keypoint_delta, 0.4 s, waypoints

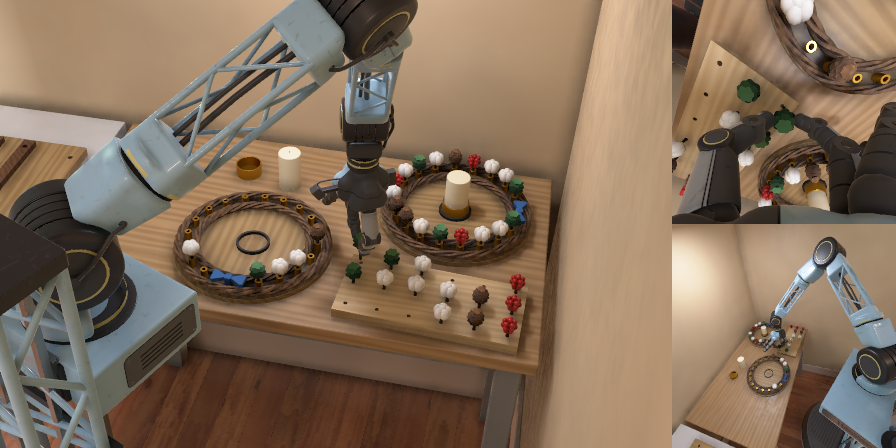R 59 1185 1392, 0 100 0, -31 0 95, 24, tips 0 -25 176, 30 123 158, 0 23 178, -30 120 161. Base. Camera 1271, 1 64 77, 100 -1 0

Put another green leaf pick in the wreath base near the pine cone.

R461460550493500514503500486t500522491i500487510m500466485r500489508 B500500500
